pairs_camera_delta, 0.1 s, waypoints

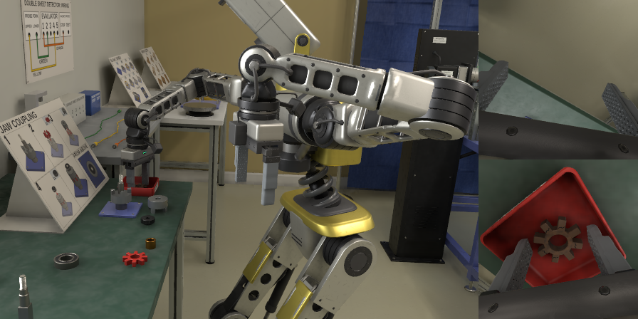R -313 78 1534, -4 96 28, -40 24 -89, 64. L 25 45 857, -5 96 28, 36 27 -89, 110. Base. Camera 1322, 5 -96 -28

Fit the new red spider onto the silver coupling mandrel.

R: position x=+1 y=-19 z=-6 rotation rx=-0.3 ry=+0.1 rz=+0.0 | L: position x=+0 y=+0 z=+0 | base forward=+0 left=+0 turn_left=+0.0
